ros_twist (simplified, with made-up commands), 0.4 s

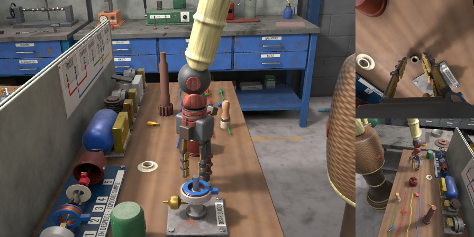R 534 139 834, 1 0 -100, -95 31 -1, 48. Camera 278 955 1391, 32 -85 -41, -94 -33 -3

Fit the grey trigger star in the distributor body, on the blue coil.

twist: {linear: {x: -0.001, y: 0.001, z: 0.000}, angular: {x: 0.00, y: 0.00, z: 0.00}}
gripper: {position: 0.013}
